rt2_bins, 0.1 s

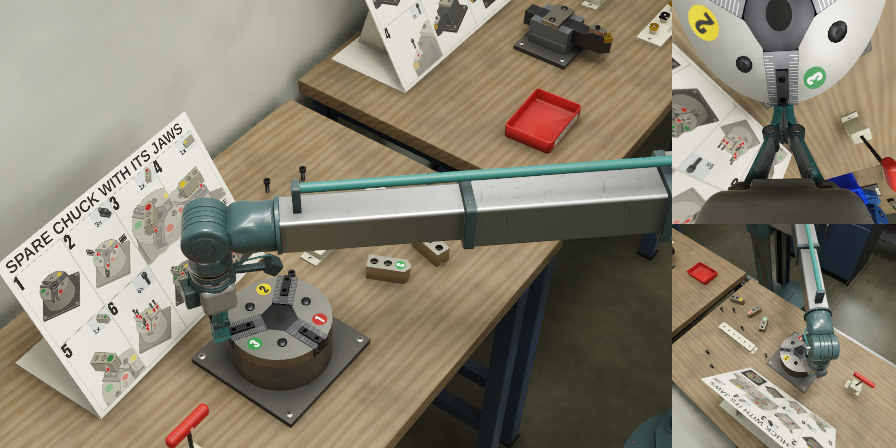R 687 -712 104, -1 0 -100, 50 87 0, 0. Base. Camera 1376 56 1390, -55 -43 -72, -61 79 -1

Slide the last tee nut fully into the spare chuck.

0 113 132 133 128 128 116 149 128 128 128
